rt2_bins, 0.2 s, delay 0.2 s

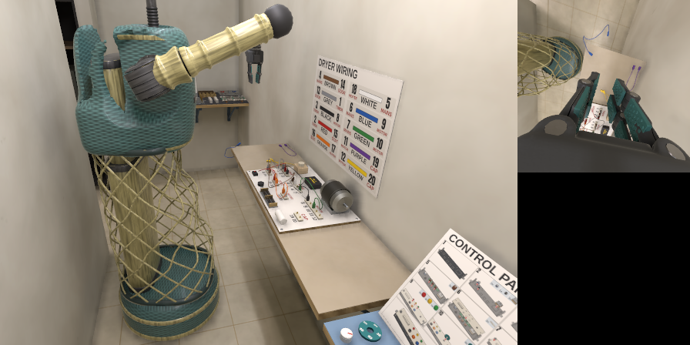R 460 365 1257, 0 0 -100, 97 24 0, 26. Base. Camera 441 -1426 1589, 3 89 -45, 100 -2 3

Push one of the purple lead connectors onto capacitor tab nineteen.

0 133 145 147 107 124 128 196 128 128 128
